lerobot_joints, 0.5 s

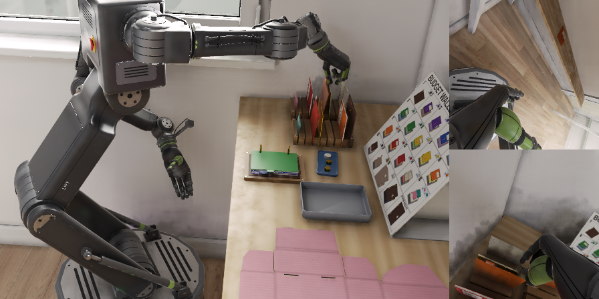R joints 88 14 -99 61 -125 69 -86, 679 -93 918, 10 15 -98, 84 -54 0, 0, tips 15 36 124, 16 57 126, 7 43 74, -10 40 66, -21 39 59. L joints -19 9 -19 81 67 -59 33, 176 -23 607, -40 -91 -8, -52 16 84, 96, tips 15 12 123, 21 -106 124, 4 -106 125, -13 -107 122, -28 -104 102. Torso joints 409. Base. Camera -338 -1427 1616, 37 78 -51, 91 -41 3
{"right_j1.pos": 88.0, "right_j2.pos": 14.1, "right_j3.pos": -98.6, "right_j4.pos": 61.3, "right_j5.pos": -124.9, "right_j6.pos": 68.5, "right_j7.pos": -86.4, "right_grip.pos": 0, "right_thumb_x.pos": 14.9, "right_thumb_y.pos": 36.5, "right_thumb_z.pos": 124.1, "right_index_x.pos": 15.9, "right_index_y.pos": 57.0, "right_index_z.pos": 125.7, "right_middle_x.pos": 6.6, "right_middle_y.pos": 43.0, "right_middle_z.pos": 74.1, "right_ring_x.pos": -9.5, "right_ring_y.pos": 39.7, "right_ring_z.pos": 65.9, "right_little_x.pos": -21.1, "right_little_y.pos": 39.2, "right_little_z.pos": 59.5, "left_j1.pos": -19.0, "left_j2.pos": 8.6, "left_j3.pos": -19.0, "left_j4.pos": 81.3, "left_j5.pos": 67.1, "left_j6.pos": -58.7, "left_j7.pos": 32.9, "left_grip.pos": 100, "left_thumb_x.pos": 15.0, "left_thumb_y.pos": 12.0, "left_thumb_z.pos": 123.1, "left_index_x.pos": 21.1, "left_index_y.pos": -105.7, "left_index_z.pos": 124.2, "left_middle_x.pos": 4.0, "left_middle_y.pos": -106.2, "left_middle_z.pos": 125.3, "left_ring_x.pos": -12.6, "left_ring_y.pos": -106.9, "left_ring_z.pos": 121.5, "left_little_x.pos": -28.2, "left_little_y.pos": -104.4, "left_little_z.pos": 102.2, "t1.pos": 409.1, "forward.pos": 0.0, "left.pos": 0.0, "turn_left.pos": 0.0}

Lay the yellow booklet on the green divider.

{"right_j1.pos": 85.7, "right_j2.pos": 10.1, "right_j3.pos": -99.2, "right_j4.pos": 55.8, "right_j5.pos": -125.7, "right_j6.pos": 66.4, "right_j7.pos": -86.5, "right_grip.pos": 0, "right_thumb_x.pos": 15.3, "right_thumb_y.pos": 37.1, "right_thumb_z.pos": 124.1, "right_index_x.pos": 15.6, "right_index_y.pos": 57.1, "right_index_z.pos": 125.7, "right_middle_x.pos": 6.6, "right_middle_y.pos": 43.0, "right_middle_z.pos": 73.9, "right_ring_x.pos": -9.6, "right_ring_y.pos": 39.7, "right_ring_z.pos": 66.1, "right_little_x.pos": -20.9, "right_little_y.pos": 39.2, "right_little_z.pos": 59.5, "left_j1.pos": -19.0, "left_j2.pos": 8.6, "left_j3.pos": -19.0, "left_j4.pos": 81.3, "left_j5.pos": 67.1, "left_j6.pos": -58.7, "left_j7.pos": 32.9, "left_grip.pos": 100, "left_thumb_x.pos": 15.0, "left_thumb_y.pos": 12.0, "left_thumb_z.pos": 123.1, "left_index_x.pos": 21.1, "left_index_y.pos": -105.6, "left_index_z.pos": 124.2, "left_middle_x.pos": 4.0, "left_middle_y.pos": -106.2, "left_middle_z.pos": 125.3, "left_ring_x.pos": -12.6, "left_ring_y.pos": -106.9, "left_ring_z.pos": 121.5, "left_little_x.pos": -28.2, "left_little_y.pos": -104.4, "left_little_z.pos": 102.2, "t1.pos": 409.1, "forward.pos": 0.1, "left.pos": 0.1, "turn_left.pos": 0.0}
